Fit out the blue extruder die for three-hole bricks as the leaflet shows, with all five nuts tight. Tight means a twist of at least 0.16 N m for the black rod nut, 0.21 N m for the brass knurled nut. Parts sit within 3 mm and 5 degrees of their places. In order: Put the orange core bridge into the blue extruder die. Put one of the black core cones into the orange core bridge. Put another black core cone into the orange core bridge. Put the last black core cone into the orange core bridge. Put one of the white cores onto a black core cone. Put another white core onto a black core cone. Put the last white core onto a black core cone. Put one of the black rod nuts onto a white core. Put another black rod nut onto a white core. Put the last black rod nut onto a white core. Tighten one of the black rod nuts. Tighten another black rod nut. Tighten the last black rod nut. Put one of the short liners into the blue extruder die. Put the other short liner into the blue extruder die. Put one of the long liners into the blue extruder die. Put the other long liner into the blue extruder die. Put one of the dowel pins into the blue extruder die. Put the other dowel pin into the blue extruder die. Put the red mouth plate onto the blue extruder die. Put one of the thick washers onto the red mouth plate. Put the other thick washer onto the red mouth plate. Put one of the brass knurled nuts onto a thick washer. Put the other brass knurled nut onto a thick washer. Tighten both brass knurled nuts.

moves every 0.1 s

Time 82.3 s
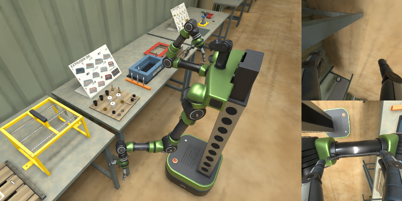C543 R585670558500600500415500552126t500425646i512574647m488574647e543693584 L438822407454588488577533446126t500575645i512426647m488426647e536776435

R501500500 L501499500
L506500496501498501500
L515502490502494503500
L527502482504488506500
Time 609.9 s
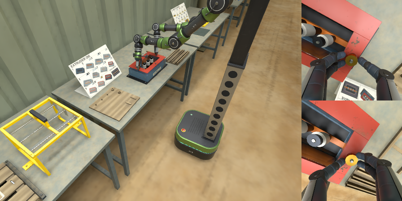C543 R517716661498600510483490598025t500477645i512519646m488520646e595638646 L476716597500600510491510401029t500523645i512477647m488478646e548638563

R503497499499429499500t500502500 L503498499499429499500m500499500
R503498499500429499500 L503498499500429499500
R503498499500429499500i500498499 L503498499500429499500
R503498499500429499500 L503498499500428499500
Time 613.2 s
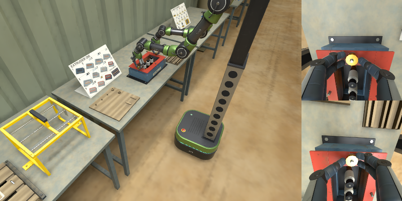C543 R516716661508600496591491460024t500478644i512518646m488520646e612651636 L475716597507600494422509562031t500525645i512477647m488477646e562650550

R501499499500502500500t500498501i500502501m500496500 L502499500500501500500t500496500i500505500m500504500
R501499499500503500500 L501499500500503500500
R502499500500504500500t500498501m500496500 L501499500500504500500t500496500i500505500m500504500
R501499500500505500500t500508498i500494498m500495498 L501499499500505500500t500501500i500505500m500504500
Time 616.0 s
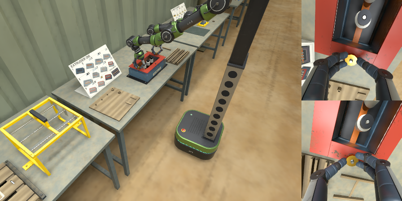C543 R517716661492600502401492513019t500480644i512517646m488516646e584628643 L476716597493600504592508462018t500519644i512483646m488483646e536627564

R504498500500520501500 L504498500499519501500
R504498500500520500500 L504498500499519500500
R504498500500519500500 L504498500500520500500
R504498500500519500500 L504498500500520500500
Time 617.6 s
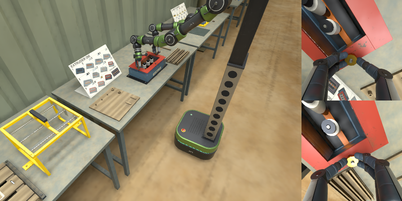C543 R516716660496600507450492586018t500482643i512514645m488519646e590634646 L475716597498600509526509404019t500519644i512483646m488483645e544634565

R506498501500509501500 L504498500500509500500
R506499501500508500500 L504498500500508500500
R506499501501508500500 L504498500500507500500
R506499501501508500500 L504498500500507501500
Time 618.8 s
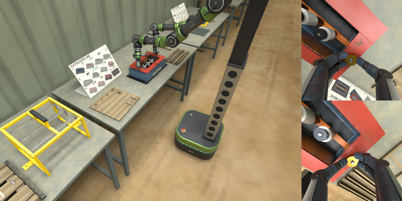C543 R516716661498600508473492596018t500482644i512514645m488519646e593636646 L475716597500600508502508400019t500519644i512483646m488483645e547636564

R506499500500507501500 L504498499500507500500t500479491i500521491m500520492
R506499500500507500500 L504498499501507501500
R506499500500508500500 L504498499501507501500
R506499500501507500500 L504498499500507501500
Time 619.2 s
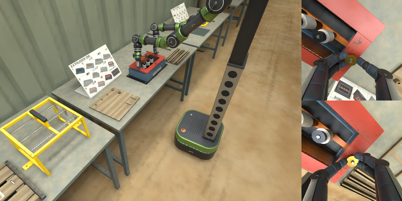C543 R516716661499600508480492598018t500482644i512514645m488519646e594637646 L475716597501600509495509401019t500519644i512483646m488483646e548637564

R506499500501506501500
hold
R505499500500502501500
hold
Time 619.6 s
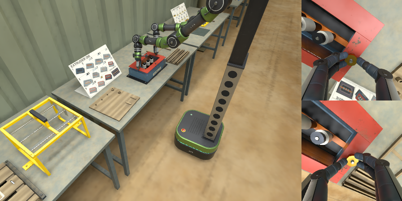C543 R516716661499600508484491598017t500482644i512515645m488518646e595638646 L475716597501600508491508401019t500519644i512483646m488482646e548638564

hold
hold
R505499500501506500500 L504498499501507500500
R504499500501512500500t500518493 L503498499501513500500
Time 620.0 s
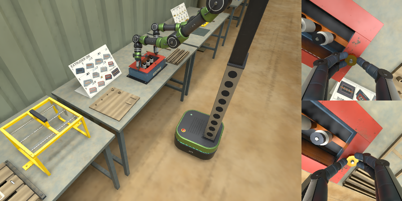C543 R516716661499600508485492599017t500482644i512515645m488518646e595638646 L475716597502600508489508401019t500519644i512483646m488482646e548638563

R504499500500517500500 L503498499501517501500
R504499500500519501500 L503498499500518501500
R505499500500519501500 L503498500500519501500
R505499499501518501500 L503498500500518501500
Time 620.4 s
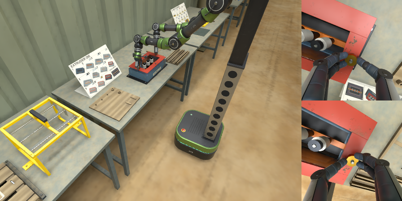C543 R516716661501600508506492599018t500481644i512514645m488517646e598640646 L475716597503600508468508406019t500519644i512483646m488483646e550640562

R503498499500495500500 L503498499500495500500
hold
hold
hold
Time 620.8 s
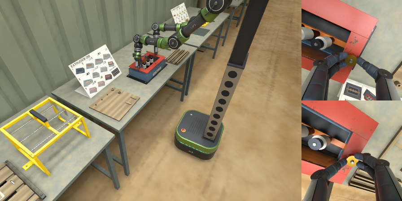C543 R516716661501600508500492600017t500481644i512514645m488517646e596639646 L475716597503600507475508404019t500519644i512483646m488483646e550639563

hold
L504497499501506501500
L504497499502512502500
L504497499502516502500
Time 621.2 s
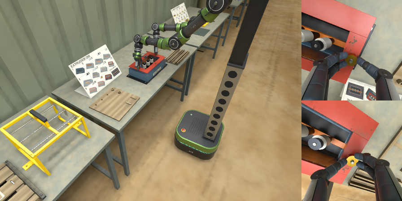C543 R516716661501600508499492600017t500481644i512514645m488517646e596639646 L475716597503600508468509406019t500519644i512482646m488483646e551640562

L504497499501518501500
L504497499501518501500
L504497498500518500500
L505497498501515500500
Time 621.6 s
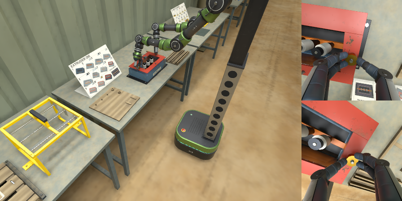C543 R516716661501600508500492600017t500481644i512514645m488517646e597639646 L475716597504600508449509414018t500519644i512483646m488484646e554643560

L504497498501511501500
L504498498501508501500
L503498498500507501500
L503498498500507500500
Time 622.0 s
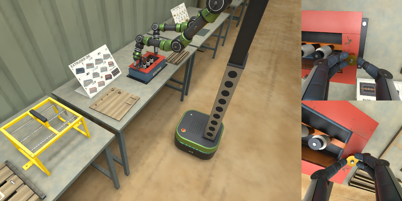C543 R516716661501600508500492600017t500481644i512514645m488517646e596639646 L475716597505600507442509419018t500519644i512484646m488484646e555644559

L503498498500507500500
L504498498501507500500
L504498498501507501500
L504498498501507501500
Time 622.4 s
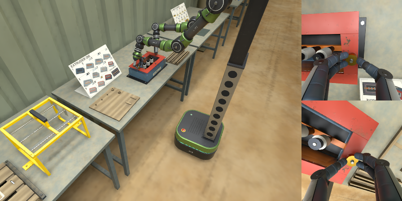C543 R516716661501600508500492600017t500481644i512514645m488517646e596639646 L475716597505600507436509423018t500519644i512484646m488485646e556645559

L504498498501507500500
L504498498500507500500
L504498498500507500500
L504498498500507501500
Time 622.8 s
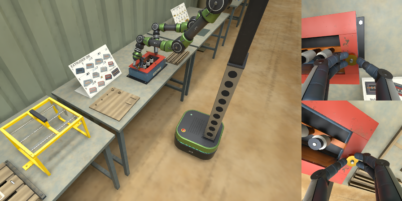C543 R516716661501600508500492600017t500481644i512514645m488517646e596639646 L475716597506600506432508427018t500519644i512484646m488485646e557645558

L504498498501507500500
R503498499500500500500 L502498499500500500500
hold
hold
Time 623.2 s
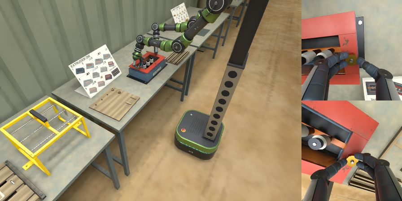C543 R516716661502600507499493600017t500481644i512514645m488517646e596639646 L475716597506600506431508428018t500519644i512484646m488485646e556645559

hold
hold
R502498499500500500500 L502498499500500500500
hold
Rm500476488
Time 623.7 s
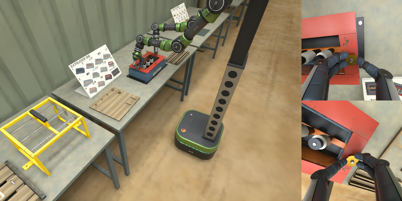C543 R516716661502600507499493600017t500481644i512514645m488517646e595638647 L475716597506600505431508428018t500519644i512484646m488485645e556644559

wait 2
Rt500511497i500490497m500486495 Lt500488496i500511496m500511496
Rt500501500i500499500m500499500 Lt500499500i500501500m500501500
Rt500499500i500501500m500501500 Lt500501500i500499500m500499500
Rt500498500i500502500m500502500 Lt500502500i500498500m500497500
Rt500497499i500503499m500503499 Lt500503500i500497500m500497500
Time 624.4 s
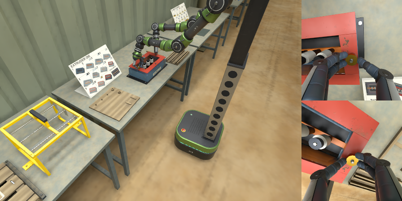C543 R516716661502600507499493600022t500479645i512517646m488520647e595638647 L475716597506600505431508428023t500521645i512482646m488482646e556644559

Rt500493500i500508500m500508500 Lt500507500i500491500m500492500
Ri500510501m500509500 Lt500508500m500491500
R501499500t500496501i500510501m500506500 Lt500504501m500492500
Rt500498501i500506501 Li500497500m500496500
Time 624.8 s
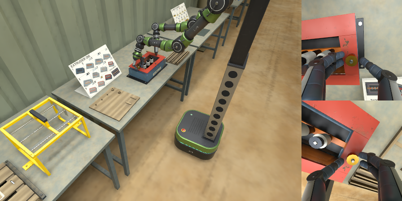C543 R517716660502600507499493600037t500473645i512527646m488527646e595638647 L476716597506600505431508428038t500529645i512474646m488473646e556644559

Ri500501500 Lm500499500
R501496500 L501495500t500501500
R501487500501500501500t500499500 L502487499501501501500t500501500
R502477499 L502477499
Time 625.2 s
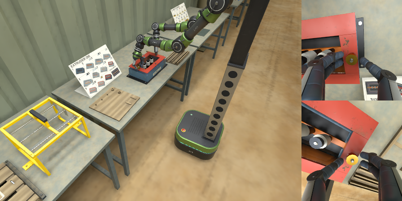C543 R516715661502600507500493600039t500472645i512528646m488528646e596639646 L475715597506600505431508428040t500529646i512473647m488472646e556645559

R502466499 L502466499
R502460499 L502460499
R501460500 L502459500
R501464500 L501464500
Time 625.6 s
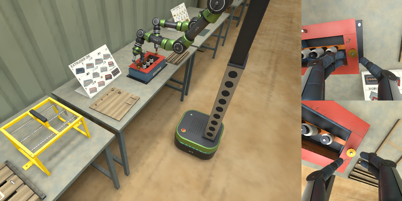C543 R517703661501600508500492600040t500471645i512528646m488528646e598641646 L476703597505600506430508429040t500529646i512473647m488472646e558646558

R501470500 L501471500
R501478500 L501479500
L501487499
hold
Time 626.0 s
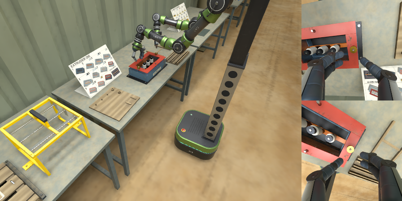C543 R517695661501600508500492600040t500471645i512528646m488528646e598640646 L476695597505600506430508429040t500529646i512473647m488472646e557646558

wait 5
R501499499 L501500500
hold
hold
hold
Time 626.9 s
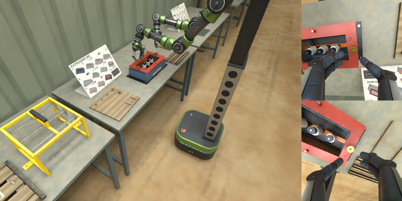C543 R516695661501600508500492600040t500471645i512528646m488528646e598640646 L476695597506600506430508429040t500529646i512473647m488472646e557645558

R501510500 L500510500t500499500
R501522500500500501500t500507498i500495499m500495499 L500522500t500492498i500505499m500505499
R501535499501500501500t500503500i500497500m500497500 L500535500t500497500i500503500m500503500
R501542499t500506499i500495499m500496499 L500542500t500494498i500505499m500505499
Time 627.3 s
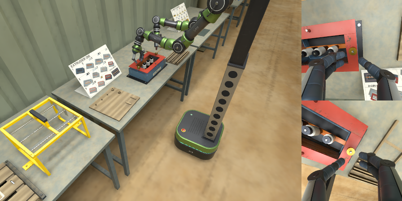C543 R516702661501600508500492600033t500475645i512525646m488525646e598640646 L475703597506600506430508429032t500525645i512476646m488475646e557645558

R502540499t500514495i500488497m500489497 L500540499t500486495i500512497m500511497
R502534499t500502500i500498500m500499500 L501534499500500500500t500498500i500501500m500501500
R502525499t500508498i500494499m500493499 L501525499t500505502i500497501m500498501
R502519499t500492503i500505502m500505502 L501519500
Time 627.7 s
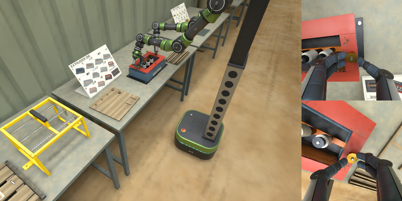C543 R516714660501600509500491600019t500483643i512519645m488519645e597640646 L475714597506600506430508429027t500522644i512478646m488477646e556645559

R501511500m500504502 L501511500m500498501
R501505500500500501500t500492503
Ri500503501
hold
Ri500501500
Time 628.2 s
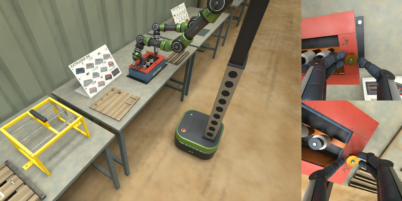C543 R516716660500600509500491600032t500474646i512524647m488524647e596639646 L475716597506600506430508429032t500525645i512476646m488476646e556644559

Rt500501500
Rt500506500i500494500m500495500 Lt500496500i500504500m500504500
Ri500495500
Rt500506500i500495500m500494500 Lt500496500i500504500m500504500
Rt500505500i500495500m500499500 Lt500496500i500504500m500504500
Rt500508497i500494498m500494498 Lt500496500i500504500m500504500
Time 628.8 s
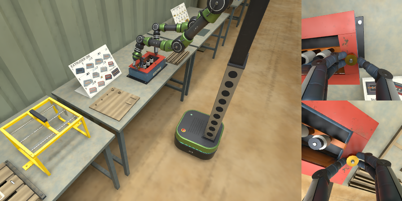C543 R516716660500600509500491600022t500480646i512519647m488520647e596639646 L475716597506600506430508429023t500520645i512480646m488480647e556644559

Rt500514494i500489496m500489496 Lt500501500i500499500m500501500
Rt500516492i500488495m500486495 Lt500491497i500506498m500506498
Rt500515494m500487496 Lt500482492i500514495m500514495
Rt500516493i500487495m500485495 Lt500475488i500520492m500520492
Rt500517493i500486495
Rt500518493m500485495 Lt500477489i500520492m500519492
hold
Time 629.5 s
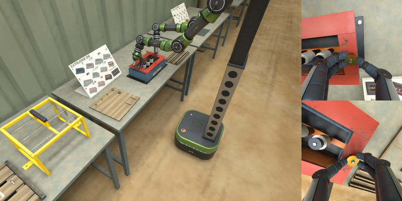C543 R516716660500600509500491600018t500482645i512518646m488519646e597639646 L475716597506600506430508429018t500517644i512482646m488483646e556644559

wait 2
R502498500500501500500
R501498500500502500500 L502498500500502500500
R501498500500504500500 L502498500500505500500
R501498500500507500500 L502498500500507500500
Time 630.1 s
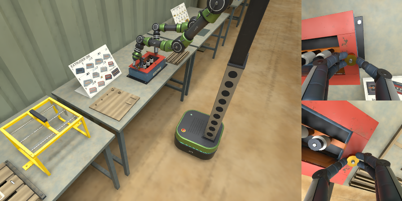C543 R516716660501600509502491600018t500482645i512517646m488519647e597639646 L475716597506600506428508431018t500518644i512482646m488483646e556645559

R501498500500510500500t500519492i500485495m500484494 L502498500500510500500
R501498500500513500500t500521491i500484494m500482493 L501498500500512500500
R501498500500514501500t500523489i500482493m500480492 L502498500500514500500
R502498500500515501500t500524488i500481492m500479491 L502498500500515500500
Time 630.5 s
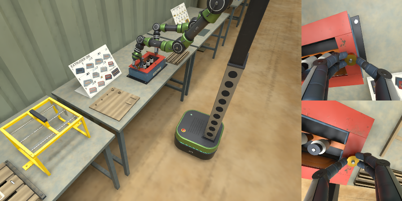C543 R516716660502600508516491598018t500482645i512517646m488519647e598641645 L475716597507600505420509441018t500518644i512482646m488483646e557645558

R502498500500514501500t500524489 L502498500500514500500
R502499500500496500500 L502499500500496500500
hold
hold
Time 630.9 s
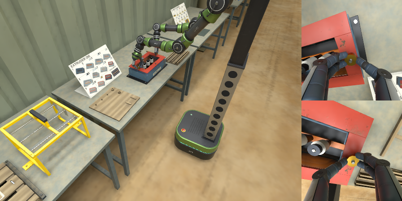C543 R516716660502600508515491599018t500483645i512517646m488519646e599641645 L475716597507600505420509440018t500517644i512482646m488483646e557645558

hold
hold
R502498500500506500500
R502497500500510500500
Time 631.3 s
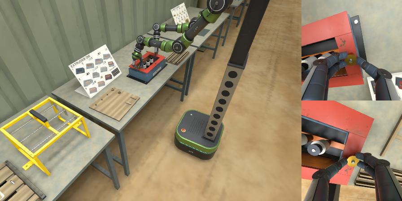C543 R516716660502600508517491598018t500483645i512517646m488519646e598641645 L475717597507600505421509439018t500517644i512482646m488483646e557645558

R502497500500514500500
R502497500500515500500
R502497500500516500500
R502499500500498500500
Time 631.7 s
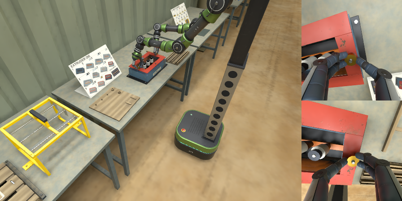C543 R516716660503600508531492595018t500482645i512517646m488519646e601642645 L475717597507600505421509439018t500517644i512482646m488483646e557645558

hold
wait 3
Rt500518492i500486494m500484494 Lt500483493i500515494m500514495
Rt500506498i500495499m500494499 Lt500494498i500505498m500505498
Rt500499500i500501500m500501500 Lt500501500i500499500m500499500
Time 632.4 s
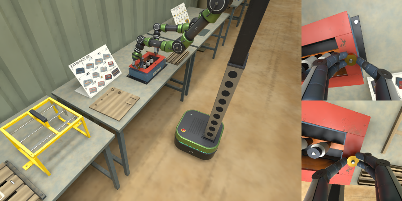C543 R516716660503600508524492597020t500481645i512517646m488519647e599642645 L475716597507600505421509439020t500519644i512482646m488482646e557645558

Rt500498500i500502500m500502500 Lt500502500i500498500m500498500
Rt500497500i500503500m500503500 Lt500502500i500497500m500497500
Rt500497500i500504500m500504500 Lt500503500i500496500m500496500
Rt500492500i500509500m500508500 Lt500508500i500492500m500491500
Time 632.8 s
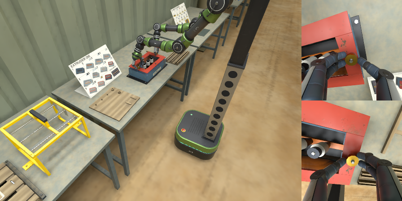C543 R516716661503600508524491597027t500478645i512521647m488523647e600642645 L475716597507600505421509440027t500522645i512478646m488479646e557645558

Ri500509500m500506500 Lt500509500i500494500m500493500
Ri500506500 L501499499t500505501
Ri500502500m500501500
R501497499 L501497499
